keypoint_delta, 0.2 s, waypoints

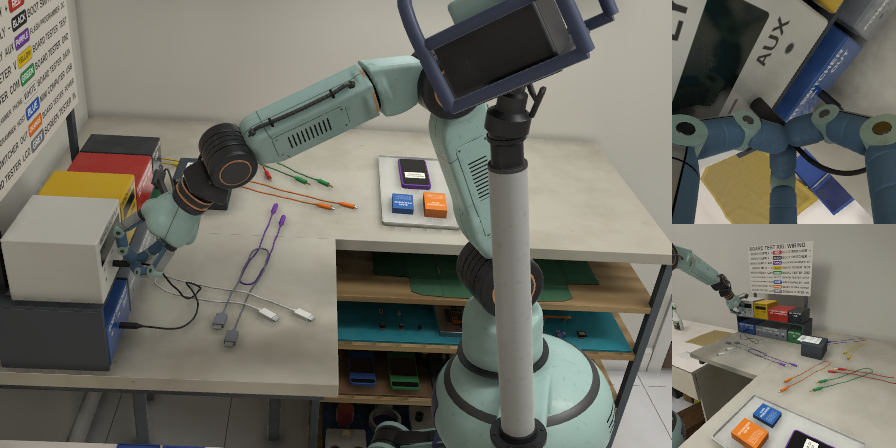R -285 678 994, -62 79 -2, 79 62 3, 0, tips 0 -6 130, 8 4 134, -8 4 134. Base. Camera 1683, 3 51 86, 100 -6 0

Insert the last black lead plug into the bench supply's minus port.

R492501500484487499514511500t500514488i473485471m528485470 B500500500
